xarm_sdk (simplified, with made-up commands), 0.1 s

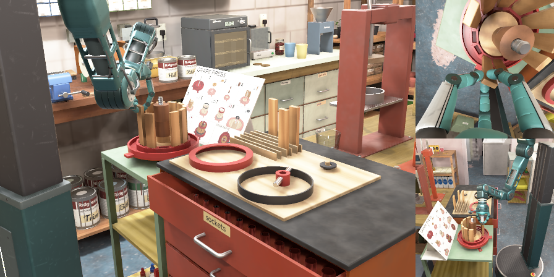R 440 239 108, -1 -2 -100, -24 -97 3, 8, tips 0 -11 151, 11 7 152, -12 7 152. Base. Camera -541 -871 481, 73 61 -32, 63 -77 -4
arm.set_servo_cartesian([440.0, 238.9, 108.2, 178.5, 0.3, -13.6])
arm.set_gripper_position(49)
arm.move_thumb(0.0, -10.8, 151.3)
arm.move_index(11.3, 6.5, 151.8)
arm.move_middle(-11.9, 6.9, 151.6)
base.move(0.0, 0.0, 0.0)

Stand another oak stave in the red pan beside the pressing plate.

arm.set_servo_cartesian([439.0, 238.9, 103.1, 178.0, 0.2, -13.6])
arm.set_gripper_position(0)
arm.move_thumb(0.0, -3.6, 147.5)
arm.move_index(-7.7, 0.5, 141.1)
arm.move_middle(6.0, 0.9, 141.7)
